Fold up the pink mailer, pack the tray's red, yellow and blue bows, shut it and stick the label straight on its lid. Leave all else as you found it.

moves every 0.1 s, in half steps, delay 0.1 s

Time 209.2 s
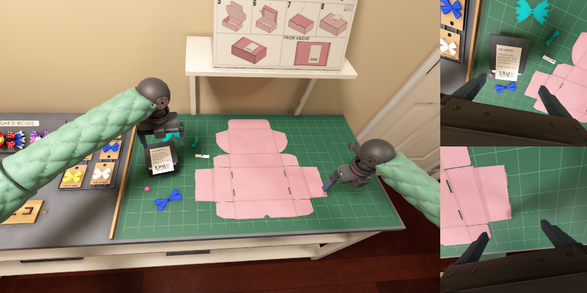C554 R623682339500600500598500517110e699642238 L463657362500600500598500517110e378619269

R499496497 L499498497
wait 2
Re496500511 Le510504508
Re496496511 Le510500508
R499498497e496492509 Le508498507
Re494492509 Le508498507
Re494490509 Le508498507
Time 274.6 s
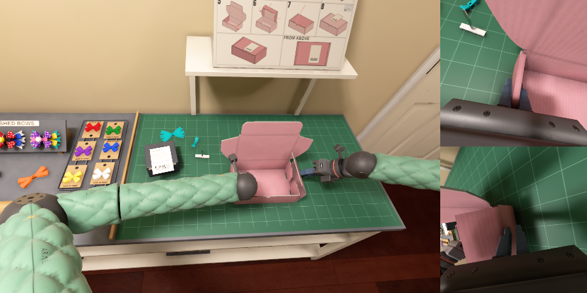C554 R591685355449577538584554505011e725601280 L527698355497582558600499506009e412624283

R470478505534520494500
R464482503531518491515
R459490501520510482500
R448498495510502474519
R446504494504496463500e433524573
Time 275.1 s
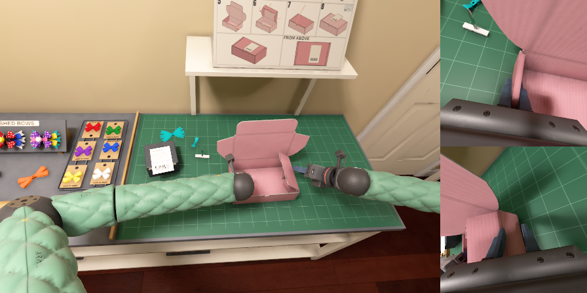C554 R588682357465572560591541503041e719613279 L524698355498582558600497507009e409623280

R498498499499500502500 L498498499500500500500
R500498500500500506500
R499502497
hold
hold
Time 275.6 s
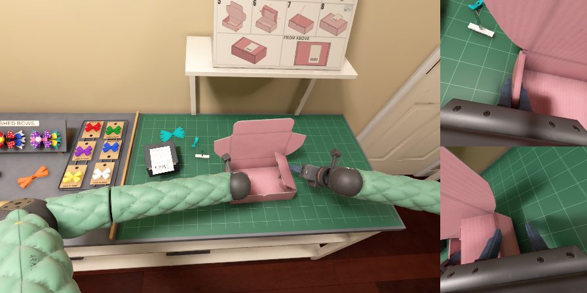C554 R588682358473574562594533502051e718614281 L522698355498582557600497508009e409624279

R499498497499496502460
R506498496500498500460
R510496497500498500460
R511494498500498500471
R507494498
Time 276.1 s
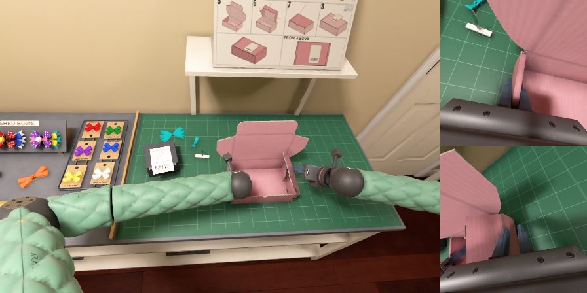C554 R590682358472574562594534503000e720613279 L523698355498582557600497507009e409624280

hold
hold
hold
hold
hold
R494496500497496518515
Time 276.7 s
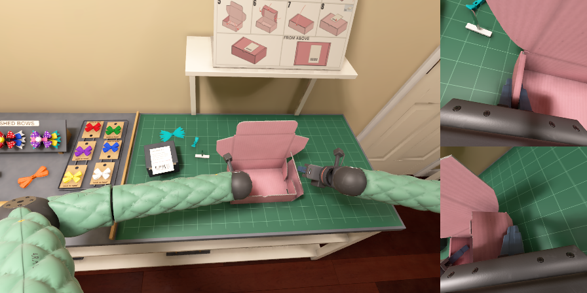C554 R590682358471573561594535503000e720613279 L523698355498582557600497507009e409624280

R489494502497492535531e519490479
R483494500497494540500
R474494496498498533533
R465500495498500521500
R463502496500500506505
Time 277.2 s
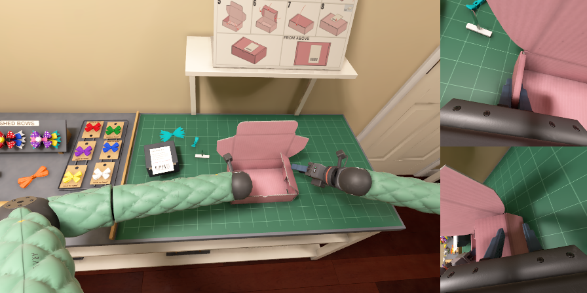C554 R585681358450564558581558505039e722614274 L523698354498582557600498507009e409624280

R463506496501498486500
R465506497502498467510 L500500500
R471506497503500448500e437508579
R478504496504500441500e425504587
R486502497502500458500e447500563
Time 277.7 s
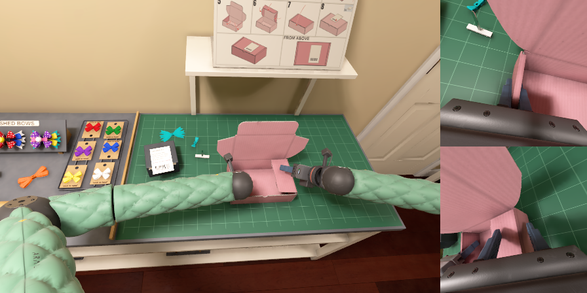C554 R577683357472575560595531506054e711617287 L523698355497582557600499507009e410624281

R495500496501500481500
hold
hold
R496506499502500473508
R492516499502502451504
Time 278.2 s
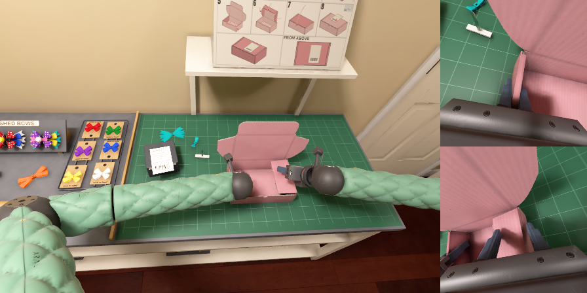C554 R576684357487578561599512507062e706618292 L523698355497582557600499507009e410624281

R488530497496500462500e437512553
R497546497489500483485e467508524
R507546498489500496500e487508506
R511544498489500500489e494510500
R518532498491500501500
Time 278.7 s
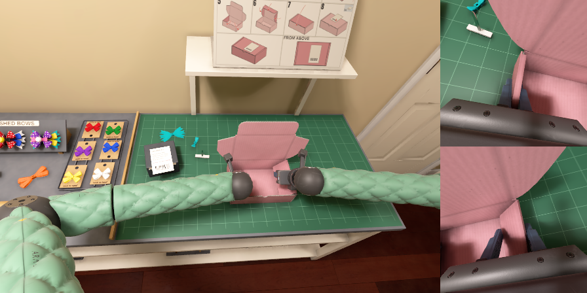C554 R577694357497583555600500506037e698620298 L523698355497582557600499507009e410624281

R518522498494500500490
R521506502
R522496500498500499491
R523490501501502498494
R523488501
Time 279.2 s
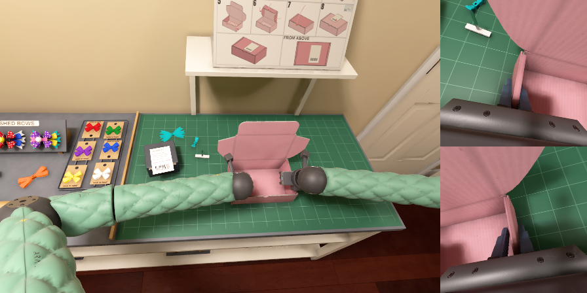C554 R581696357496585552600501506021e701619296 L524698355499582558600497507009e410624280

R513492501505500498500
R500494500509500499477
R496494500511500500500
R496492499511502498500
hold
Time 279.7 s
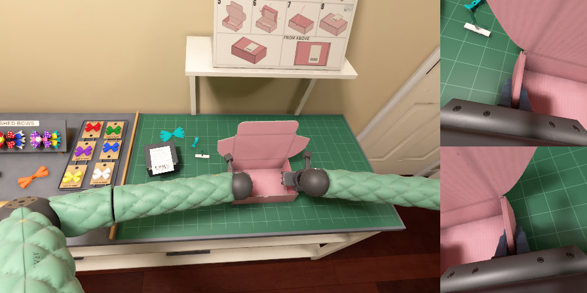C554 R581695357497582557600500506010e701620295 L524697355498581558600497507009e410624280

hold
hold
hold
hold
hold
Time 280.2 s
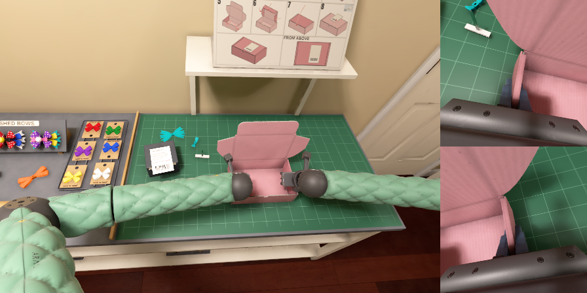C554 R581695357499582557600498506009e701620295 L524697355499581558600497507009e409624280

hold
hold
R498496499504498506508 L496502499500498500508
R498504499509498506500e500504496 L496502494505498504500
R497512497511498504500 L497504490510500506500
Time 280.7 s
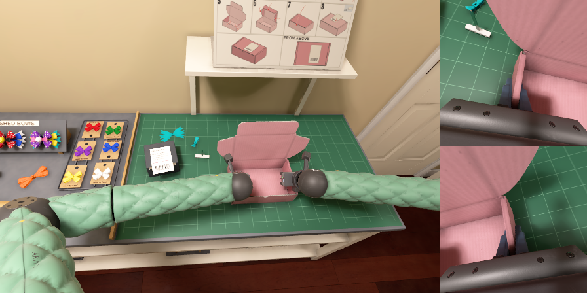C554 R581696357496581558600500507009e701620295 L524697354497580559600499507009e410624280

R499518497 L500512489
R501522498 L500522494
R500526500506502500500 L501528496508502501500
R500532500 L501532496
R500534500506502500508
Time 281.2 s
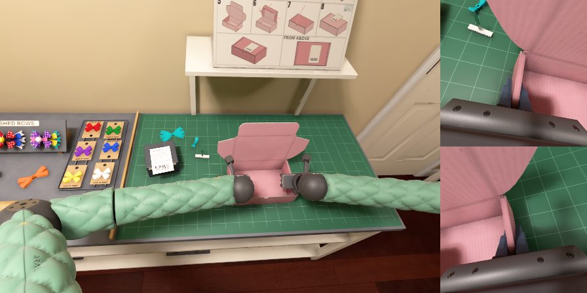C554 R581698357496581558600500507010e701621294 L524698353496581559600500508010e411625280

R502534501 L501528498
R501534503 L501518498e503510497
R501534503511500500500 L501504498511502500518
L501492498
R501528503 L501482498
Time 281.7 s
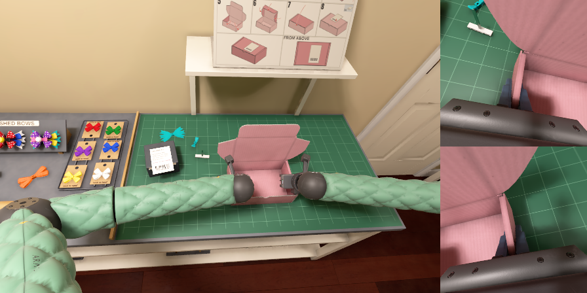C554 R581699356496583556600500507010e701622295 L524698353496581558600500508016e410624281

R501520503 L501482498
R501510503e495510496 L502480494
R501502503 L502446477
R501496503 L503410460e481470503
L503406460e484466507
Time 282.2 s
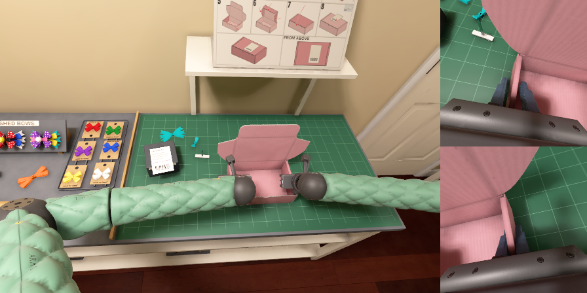C554 R581698357496581559600500507010e701621294 L524684348496578562600499507028e407622280

R500500500 L498428471499500502504e489472506
L477458482487504501500e477464499
L451482487469512503508e461452489
L420492490448520506500e449460465
L396490487433524506500e448480445
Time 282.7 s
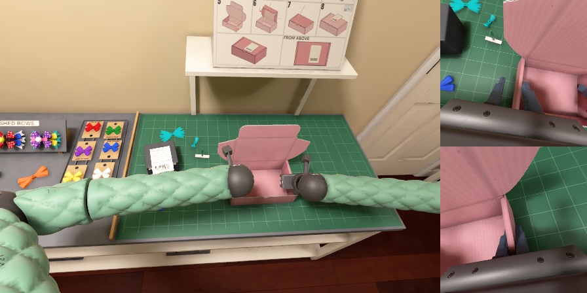C554 R581698357496580559600500507010e701621294 L515676344498589545600503499036e398611276

L379490491431530505500e455488446
L374490503438534504500e463470468
L376492527457536505500
L379496552479538505500
L383500564493540502500
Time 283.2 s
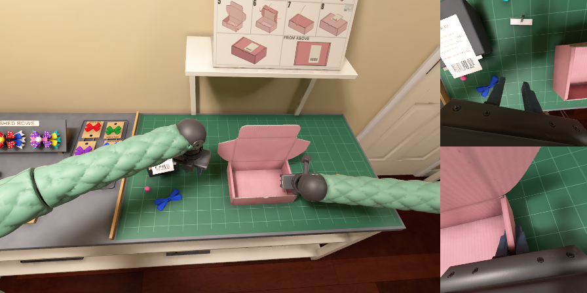C554 R581698357496581559600500507010e701621294 L479675351500600501593500464036e387603266

L386500567499542502500
L383502568501542503500
L385502569502540501500
L382500570502540501500e497480507
L385500569501542503500e502482516
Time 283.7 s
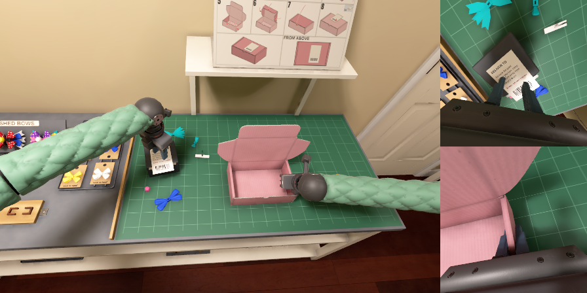C554 R581698357496580559600500507010e701621294 L451676367501600501576500435036e383595263

L384500571501542503500e507488520
L387502570502542501500e512496524
L385500569502542501500
L384500571501540503500
L382500572501542503500
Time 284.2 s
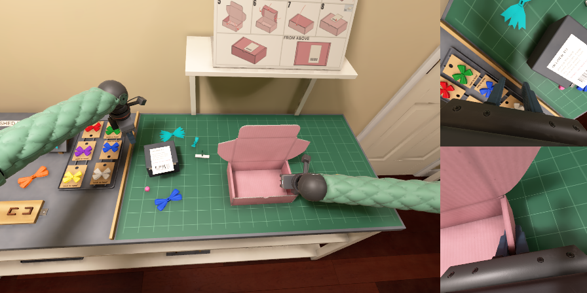C554 R581698357496580559600500507010e701621294 L416677388501600500543500410036e384592267

L388500568501542503500
L388500568502540501500
L385502569502538501500e551508573
L388514566501532503500e563510580
L393526559501522503500e578516591
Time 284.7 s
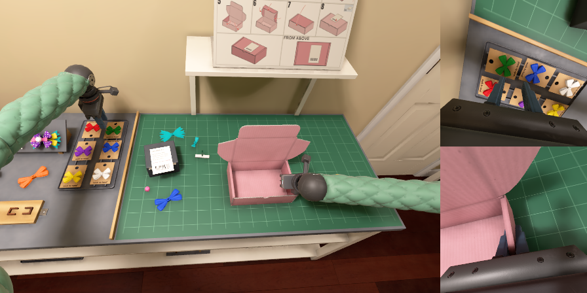C554 R581698357496580559600500507010e701621294 L386680406501600500512500401036e393593280

L410534544501512503500
L437526529
L466516515
L490506503
hold
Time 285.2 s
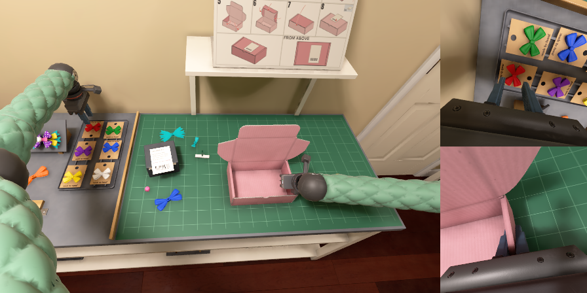C554 R581698357496580559600500507010e701621294 L373685412501600501509501400036e404596292

hold
L504518495
L504538495499498502500
L504550495
L503544497
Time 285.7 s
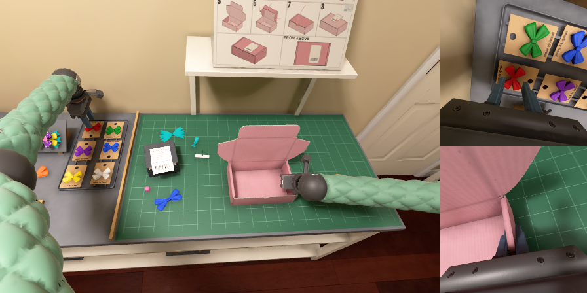C554 R581698357496580559600500507010e701621294 L373693411500600500509500400036e407599294

L503528497
L502512494
L502500494
hold
L505494498500500500497
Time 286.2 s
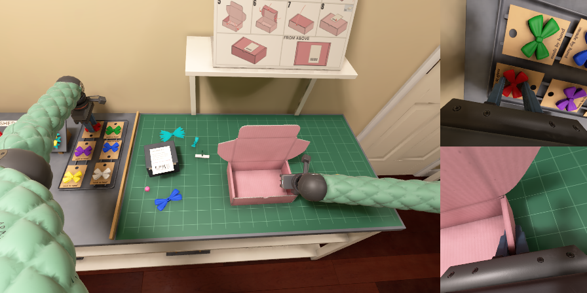C554 R581697357496580559600500507010e701621294 L373698411500600500510500400036e410602295

L503494497500500500496
hold
L502494494
L504494495500500500497
hold
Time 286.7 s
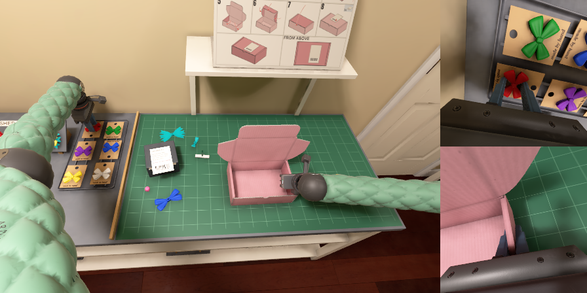C554 R581698357496580559600500507010e701621294 L373698411500600500510500400029e410602295

L503494497502500501497
hold
L504494495500500500497
hold
hold
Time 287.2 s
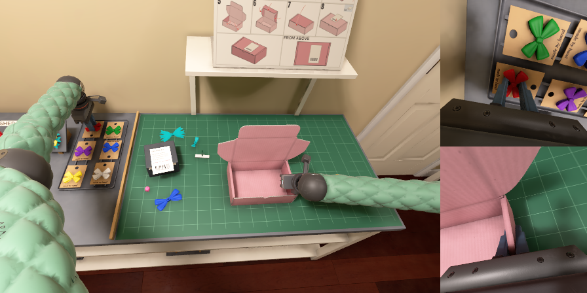C554 R581698357496580559600500507010e701621294 L373698411500600500509500400024e410602295

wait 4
L502486494
L502472494
L501444496
L501426496
L501444496e502478511
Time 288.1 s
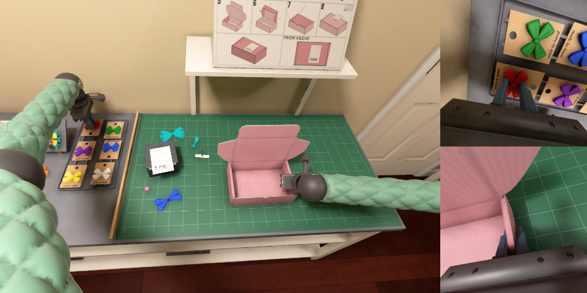C554 R581698357496580559600500507010e701621294 L373689411500600501509501400024e405598292

hold
L505494498
hold
hold
hold
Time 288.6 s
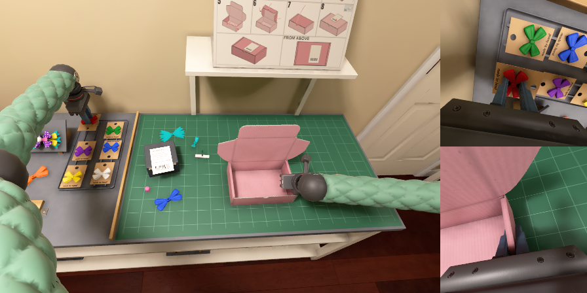C554 R581698357496581559600500507010e701621294 L373686411500600500509500400024e403596291

hold
L501494496
L502494494
hold
L503494497
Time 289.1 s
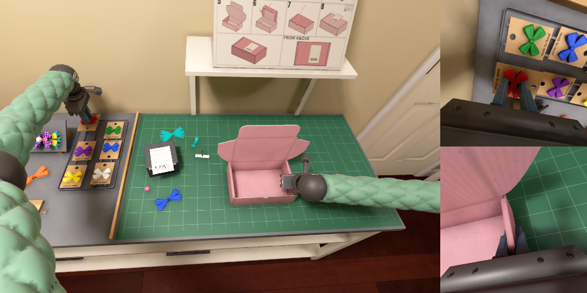C554 R581698357496580559600500507010e701621294 L373686411500600500509500400024e403596291

hold
hold
R501492498506500500518 L516480487
R501484496 L535462477
R501484496 L559446459500494500500
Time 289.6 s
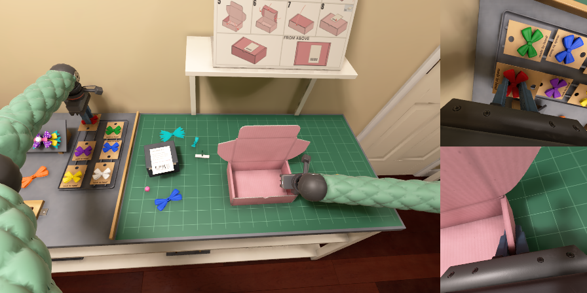C554 R581696357496580560600500507026e702621294 L378682408500600500510500400024e398594286

R501482492 L581444446500486500500
R503448475e504484506 L600460432500474500500
R505412461e517468507 L611482430501464498500
R503408465e514468508 L617494426501460498500
R505430476498498499500e512474507 L617498426499458497500
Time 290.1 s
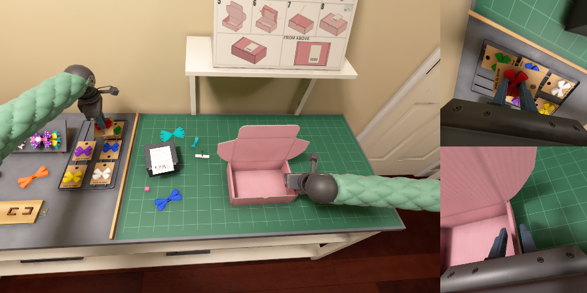C554 R581682350496579562600500507028e706616294 L402675393499600501533501406024e385591269

R514450491496484500503e526462499 L619500426498458499500
R527464502492468499504e545442490 L617500426498458499500e492506482
R544464509486448499500e566414479 L611498430501460498500e496506488
R556454511481432499505e574390471 L603496435501462498500
R558450512483430500500e567388470 L592498439499468497500
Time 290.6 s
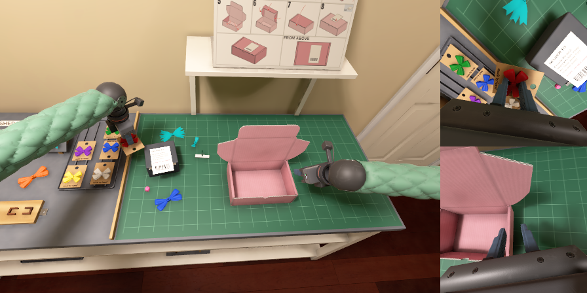C554 R589671351477584548591501542033e720597289 L431675375499600501565502424024e380591261

R551452513485436500500 L581498448499472497500
R546456514483438500500 L575500452498472499500
R539462515486442503500 L572500453498474499500
R531466521493444508500e511450500 L571498455500474500500
R526466527500444511500e504458506 L572496453500474500500
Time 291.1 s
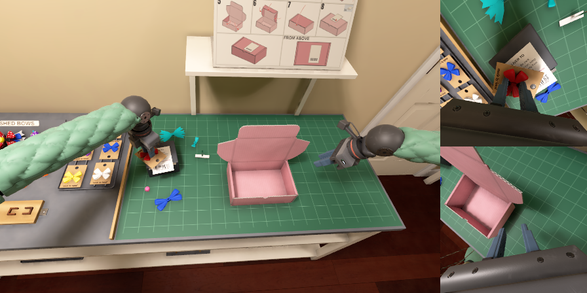C554 R600660356456588520555509583033e730577284 L451676362499600501582501443024e381594259

R518468531503446514500 L572496453501474498500
R506474539506448522500 L573498451501474498500
R498478544511448528500e484540513 L573498449500474500500
R495480545514450529500 L578498449498472499500
R495484539514456525500 L592498439498468499500e525528525
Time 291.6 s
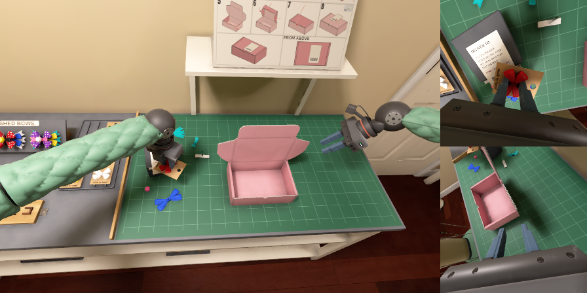C554 R602654366435576500510509599033e729579284 L470676350500600501593501464024e383599260

R495486530510466519500 L607498434500464500500e531534531
R496490516506480511500 L616496440500464500500e540546539
L621498453501470498500e555554552
L628496475501478498500e572554569
L629494494500486500500e586554581
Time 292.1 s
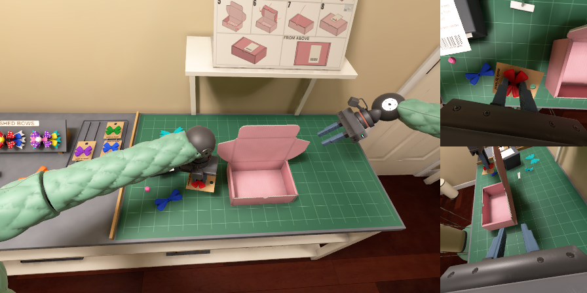C554 R601652371429570492493504600033e726583287 L501675338500600501600500492024e394610271

L635494506498490499500e599554588
L634496509498492499500e603550583
L633494507501492498500e607546578
L633494507503490499500e613542574
R497496497500500500500 L633492507500490500500e619538570
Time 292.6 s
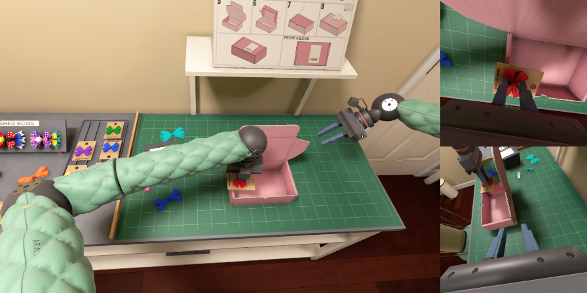C554 R602653371429570492493504600033e726583287 L537675340500600500600500501024e420622292

L628496507500492500500e620534562
L614512506501492498500e608532547
L593534504501494498500
L553568501
R497496497 L522594500502498501500
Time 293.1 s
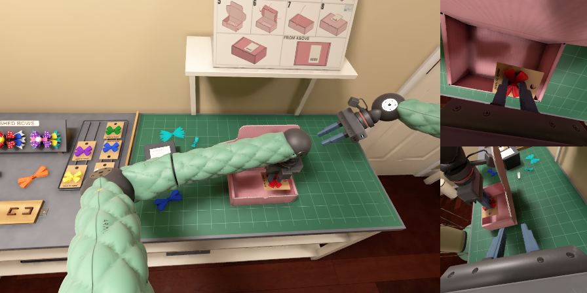C554 R602653371429570492493504600033e726582287 L564682342500600500600500507024e444631302

L503590497
L496566499
R499496497 L496542499501500498500e507512494
L499526497
L498514499
